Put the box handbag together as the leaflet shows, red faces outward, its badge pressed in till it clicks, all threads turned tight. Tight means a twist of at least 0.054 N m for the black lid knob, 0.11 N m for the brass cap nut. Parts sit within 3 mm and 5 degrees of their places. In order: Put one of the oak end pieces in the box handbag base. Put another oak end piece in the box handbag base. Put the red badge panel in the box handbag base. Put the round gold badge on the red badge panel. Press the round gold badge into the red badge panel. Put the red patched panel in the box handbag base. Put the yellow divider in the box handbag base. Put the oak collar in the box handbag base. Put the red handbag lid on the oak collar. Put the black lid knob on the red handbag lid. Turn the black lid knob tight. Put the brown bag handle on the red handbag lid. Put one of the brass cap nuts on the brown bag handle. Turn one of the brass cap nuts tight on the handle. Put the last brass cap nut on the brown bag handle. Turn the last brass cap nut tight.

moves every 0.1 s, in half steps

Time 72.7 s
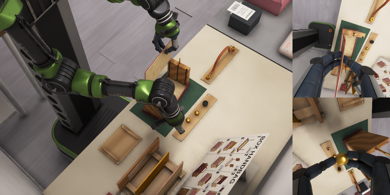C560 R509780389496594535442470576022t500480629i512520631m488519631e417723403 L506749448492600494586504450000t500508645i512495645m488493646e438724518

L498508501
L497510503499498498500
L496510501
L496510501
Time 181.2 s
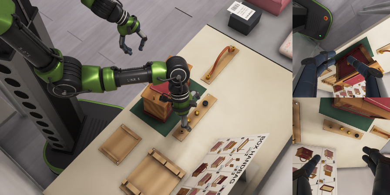C560 R529767387536592515528474592105t500439645i512560646m488561646e428705389 L475770467516596476598488517028t500523645i512478646m488478646e384692527

R517526456509536493500
R506512478505518496500
hold
hold
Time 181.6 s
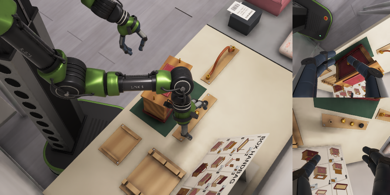C560 R532770381541590513541469586105t500439645i512560646m488561647e430704388 L475770467516596476598488517028t500523645i512478646m488478646e384692527

hold
hold
hold
R498504501 L498504501
R498516501e502516499 L498516501e503518503
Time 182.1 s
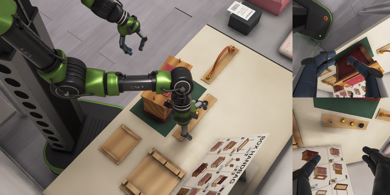C560 R532771381541590513541469586105t500439645i512560646m488561646e430704388 L475771467516596476598488517028t500523645i512478646m488478646e384692527

R498534501e502534499 L498534499e503536503
R498552501e502550499 L498552499e505552503
R498562501e502554499 L498564501e504558501
R498562499e502554499 L498564501e504558499
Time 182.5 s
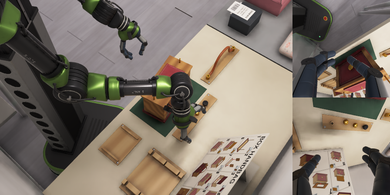C560 R532779381541590513541469586105t500439645i512560646m488561647e431710388 L475780467516596476598488517028t500523645i512478646m488478646e384699527

R498556499e500554500 L498558501e502556499
R498548499e500554500 L498548501e501554502
R498536501e498552501 L498536501e499550502
R498520501
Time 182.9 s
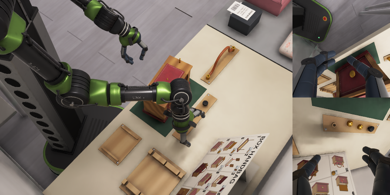C560 R532787381541590513541469586105t500439645i512560646m488561646e430719388 L475787467516596476598488517028t500523645i512478646m488478646e384707527

hold
hold
hold
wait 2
R495500495506514498500t500494500i500506500m500506500 L508486483502500499500
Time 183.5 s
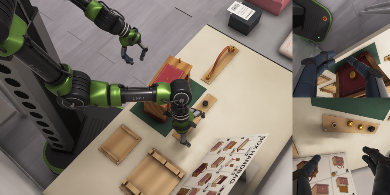C560 R532788381541590513541469586105t500439645i512560646m488561647e430721388 L475788467516596476598488517028t500523645i512478646m488478646e384709527

R493500490513528496500t500492500i500508500m500507500 L518470466502502499500
R489500484521548494500t500494500m500506500 L532448443504504501500
R488502480526560491500 L542434428505506503500
R487502477532570489500 L551426415507508502500
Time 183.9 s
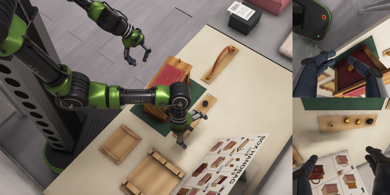C560 R531788379546588512558460571120t500431645i512568646m488568646e429722387 L480781460515596477598488515028t500523645i512478646m488478646e391713527

R487502475534574488500 L558424409507510502500
R486502473536576488500 L563424408507510502500
R485502475537576490500 L567428406507510504500
R485502475537576490500 L572434407507510504500
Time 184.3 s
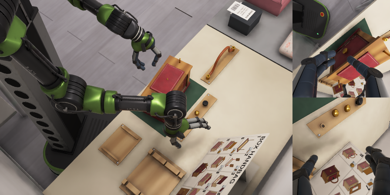C560 R529788375556582507577445532120t500431645i512568646m488568646e426723385 L490769445513597481599489510028t500523645i512478646m488478646e406721516

R487500477535576490500 L577440406507512504500
R485502475535576490500 L587452409509514504500
R485502477534576488500 L594464412509514504500
R487502477536578488500 L602484420512514505500
